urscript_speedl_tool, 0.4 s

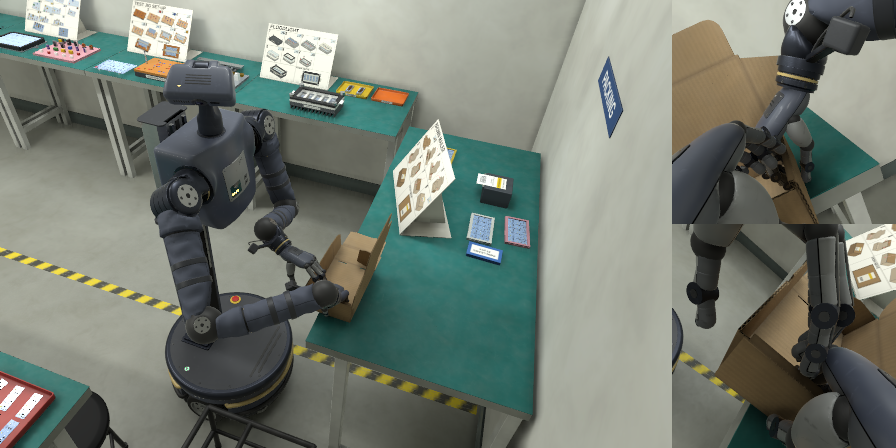R 30 1138 935, 0 100 0, 29 0 96, 6, tips 17 37 123, 21 58 125, 4 57 125, -12 57 121, -27 55 109. L -37 1082 971, 27 86 -43, -84 43 34, 72, tips 15 -6 125, 21 -98 125, 4 -87 125, -12 -88 121, -28 -89 109. Base. Camera 1956, 3 65 76, 100 -5 0

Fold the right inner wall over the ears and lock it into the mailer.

speedl(in_tool([0.000, 0.000, 0.000, 0.00, 0.00, 0.00]), a=5) # right
rq_move(255) # right
set_thumb([0.000, 0.000, 0.000]) # right
set_index([0.000, 0.000, 0.000]) # right
set_middle([0.000, 0.000, 0.000]) # right
set_ring([0.000, 0.000, 0.000]) # right
set_little([0.000, 0.000, 0.000]) # right
speedl(in_tool([0.001, 0.017, -0.020, 0.00, 0.00, 0.00]), a=5) # left
rq_move(76) # left
set_thumb([-0.001, -0.001, 0.000]) # left
set_index([0.000, 0.009, 0.000]) # left
set_middle([0.000, -0.001, 0.000]) # left
set_ring([0.000, 0.000, 0.000]) # left
set_little([0.000, 0.000, 0.000]) # left
set_base([0.000, 0.000, 0.000])
